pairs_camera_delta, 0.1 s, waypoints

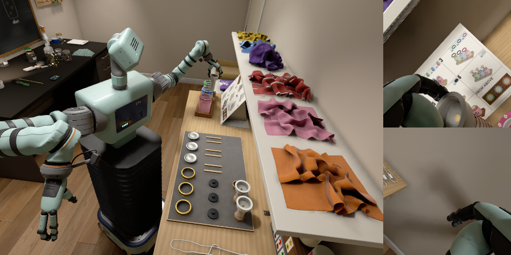R -322 226 541, -7 79 61, -9 60 -79, 81, tips 13 -10 103, 18 89 104, 3 90 105. L 149 -340 1421, -6 80 60, -99 -11 5, 51, tips 13 -10 104, 20 -74 106, 5 -72 105. Base. Camera 852, 7 -79 -61

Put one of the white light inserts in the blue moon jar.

R: position x=+0 y=+0 z=+0 rotation rx=+0.1 ry=-0.4 rz=-0.4 | L: position x=-19 y=-38 z=+54 rotation rx=+0.4 ry=-0.9 rz=-0.4 grip=-14 thumb thumb_x=+0 thumb_y=-9 thumb_z=-1 index index_x=+0 index_y=+3 index_z=+0 middle middle_x=+0 middle_y=+5 middle_z=-1 | base forward=+0 left=+0 turn_left=+0.0
